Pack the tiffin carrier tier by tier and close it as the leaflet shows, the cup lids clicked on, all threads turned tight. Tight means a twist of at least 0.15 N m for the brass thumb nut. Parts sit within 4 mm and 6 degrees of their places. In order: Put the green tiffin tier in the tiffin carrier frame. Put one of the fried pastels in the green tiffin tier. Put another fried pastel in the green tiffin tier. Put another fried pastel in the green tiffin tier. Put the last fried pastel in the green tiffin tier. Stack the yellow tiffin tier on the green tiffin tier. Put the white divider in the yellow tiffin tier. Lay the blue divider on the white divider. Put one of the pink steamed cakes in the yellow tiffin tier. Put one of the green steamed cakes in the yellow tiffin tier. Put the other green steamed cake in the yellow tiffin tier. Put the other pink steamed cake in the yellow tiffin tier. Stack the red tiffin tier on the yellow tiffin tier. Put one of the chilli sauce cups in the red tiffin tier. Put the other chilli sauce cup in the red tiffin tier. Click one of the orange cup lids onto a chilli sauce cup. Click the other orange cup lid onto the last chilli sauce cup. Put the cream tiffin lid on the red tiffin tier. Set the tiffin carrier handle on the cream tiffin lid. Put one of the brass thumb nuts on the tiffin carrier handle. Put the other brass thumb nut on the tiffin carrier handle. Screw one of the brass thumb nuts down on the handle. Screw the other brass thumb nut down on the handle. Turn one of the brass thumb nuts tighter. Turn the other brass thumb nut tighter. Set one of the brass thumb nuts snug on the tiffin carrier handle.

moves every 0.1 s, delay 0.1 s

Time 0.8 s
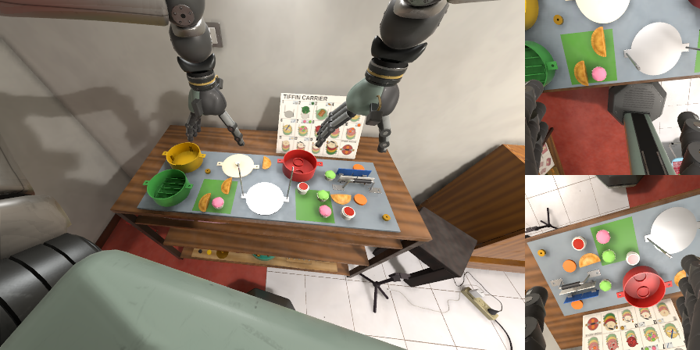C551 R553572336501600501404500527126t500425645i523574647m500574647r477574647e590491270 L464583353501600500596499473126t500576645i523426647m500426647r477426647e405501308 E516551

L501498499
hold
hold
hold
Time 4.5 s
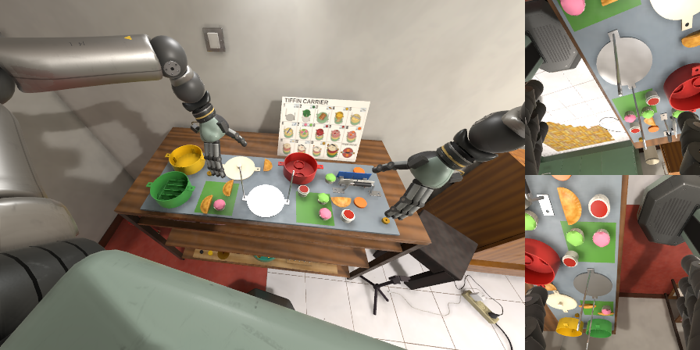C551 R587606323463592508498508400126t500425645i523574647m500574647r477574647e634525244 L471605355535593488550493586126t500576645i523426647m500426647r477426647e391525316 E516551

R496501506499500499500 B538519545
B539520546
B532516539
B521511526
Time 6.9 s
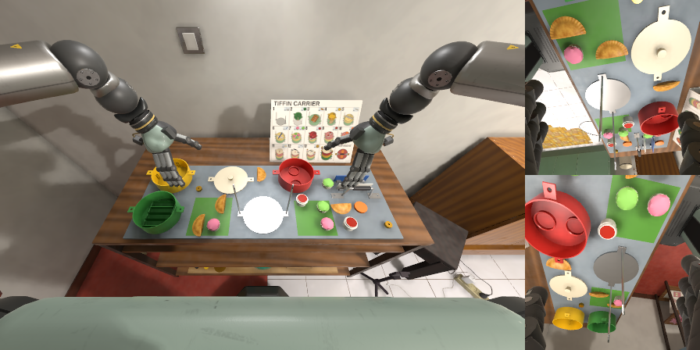C552 R559605344463593497525507404126t500425645i523574647m500574647r477574647e625524282 L438605343537593497524493597126t500576645i523426647m500426647r477426647e371525281 E500552

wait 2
Lt500501500i500499500m500499500r500499500
Lt500506497i500494497m500494497r500494497
Lt500515490i500484491m500484491r500484491
Lt500523483i500477485m500477485r500477485
Lt500523482i500479486m500479486r500479486
Lt500516487i500485489m500485489r500485489
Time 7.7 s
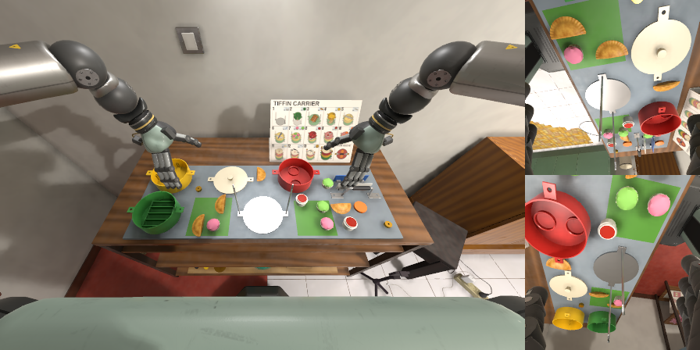C552 R558605344463593497525507404126t500425645i523574647m500574647r477574647e625524282 L438605343537593497524493597126t500587638i523413639m500413639r477413639e371525281 E500552

Lt500508492
hold
hold
L496503497499497501500t500498503i500503502m500503502r500503502
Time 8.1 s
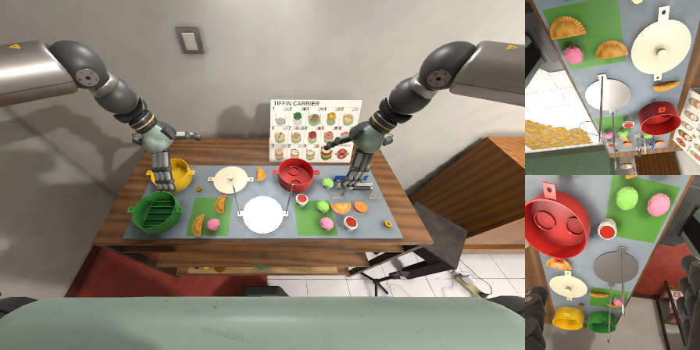C552 R558605344463593497525507404126t500425645i523574647m500574647r477574647e625524282 L438605343537593497524493597126t500601626i523398629m500398629r477398629e371525281 E500552

L491508496498493502500t500499502i500501501m500501501r500501501
L482517493496487504500t500490507i500505504m500505504r500505504
L474525491493480506500t500497502i500503502m500503502r500503502
L467532488491474508500t500492505i500503502m500503502r500503502
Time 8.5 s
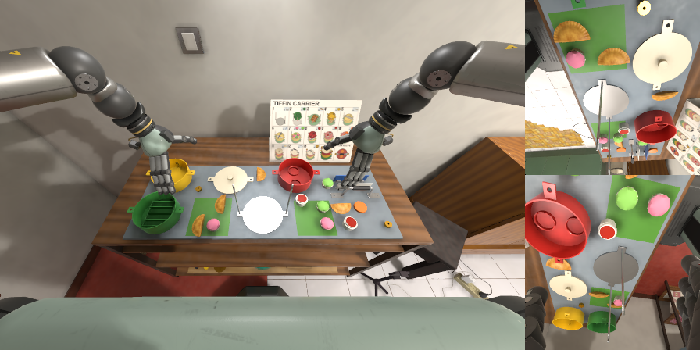C552 R558605344463593497525507404126t500425645i523574647m500574647r477574647e625524282 L434609341534594498514497599126t500599628i523400630m500400630r477400630e369527280 E500552

L462537487491470510500t500502499i500499499m500499499r500499499
L460539486492469510500t500499501i500501500m500501500r500501500
L460539486493468510500t500504498i500500499m500500499r500500499e493515494
L460539486494468510500e492518493
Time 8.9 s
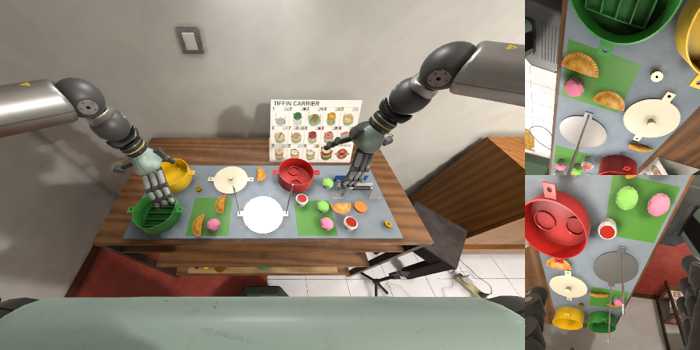C552 R558605344463593497525507404126t500425645i523574647m500574647r477574647e625524282 L418625336523597497471510595126t500596630i523402632m500402632r477402632e366534276 E500552

L462538487496469510500e493522494
L465534488497472509500i500498499m500498499r500498499e496517496
L471528490497476508500
L480519493498483506500
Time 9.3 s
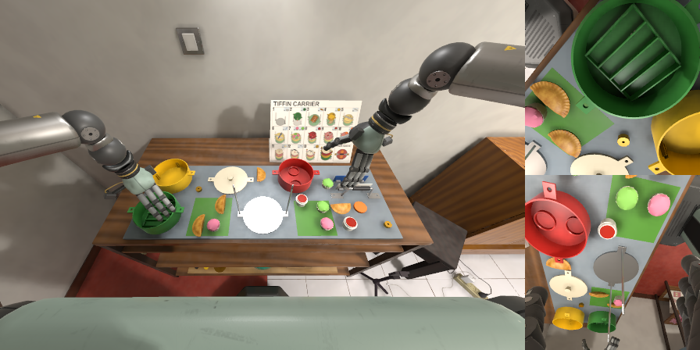C552 R559606344463593497525507404126t500425645i523574647m500574647r477574647e625524282 L401642331510599497430509571126t500599629i523404633m500404633r477404633e362542273 E500552

L488511495499490503500
L495504497500496501500
hold
hold
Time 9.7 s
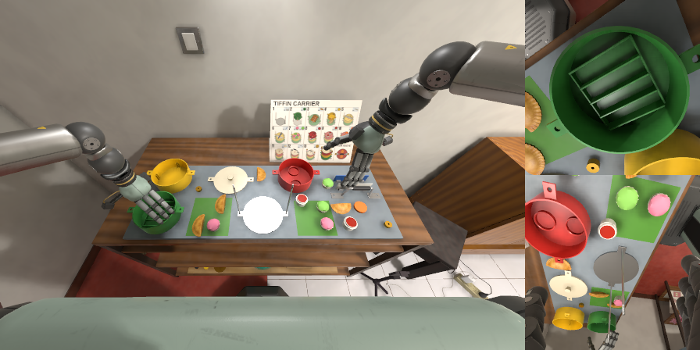C552 R559605344463593497525507404126t500425645i523574647m500574647r477574647e625524282 L394648329506600496418507557126t500599629i523402632m500402632r477402632e362544272 E500552

hold
hold
L501499500
hold
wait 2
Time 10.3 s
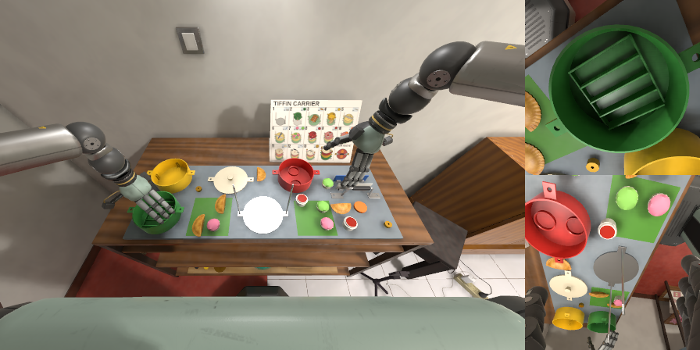C552 R558605344463593497525507404126t500425645i523574647m500574647r477574647e625524282 L395648329506600496418507557126t500599629i523402632m500402632r477402632e362544272 E500552

L500505498
L499511497
L499518497501499500500e500512502
L500523498e500514503
